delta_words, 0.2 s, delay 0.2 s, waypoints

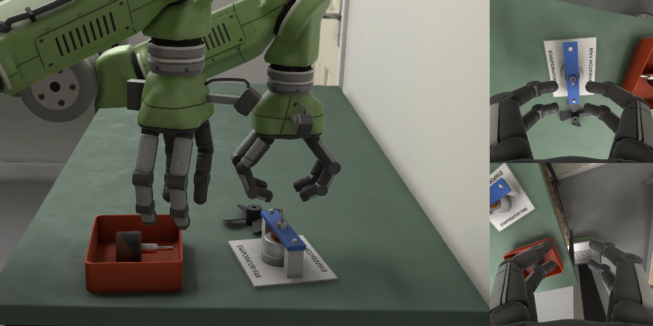R -66 309 782, 0 100 0, -21 0 -98, 55, tips 18 -36 146, 18 35 146, -18 35 146, -18 -35 147. L 64 367 962, -1 100 -1, -99 -1 -17, 36, tips 19 26 130, 18 -26 130, -18 -26 130, -18 26 130. Base. Camera 1306, 1 32 95, 100 -3 0

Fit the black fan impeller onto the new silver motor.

R right 1 down 1 tipleft 1 close 1t500499500i500500500m500500500r500500500 L left 9 up 2 away 60 cw 29 close 1t500500500i500500500m500501500r500499500 B500500500
